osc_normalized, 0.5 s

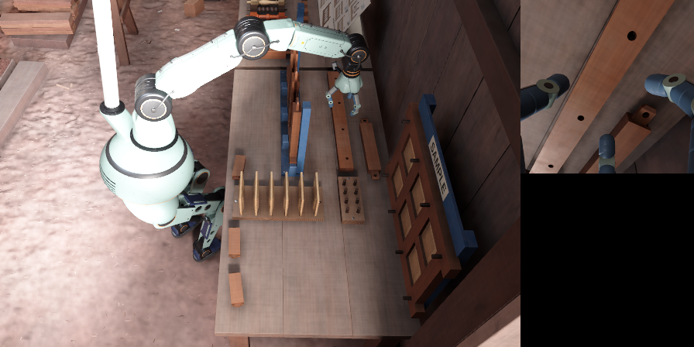R 546 -328 83, 1 0 -100, 77 -64 1, 80, tips 0 -48 147, 41 24 146, -42 24 146. Base. Camera -452 -1055 1289, 37 45 -81, 77 -63 0

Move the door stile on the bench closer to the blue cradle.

[-0.001, -0.008, -0.066, 0.000, 0.000, 0.000, -0.12, 0.000, 0.000, 0.000, 0.000, 0.000, 0.000, 0.000, 0.000, 0.000, 0.000, 0.000, 0.000]
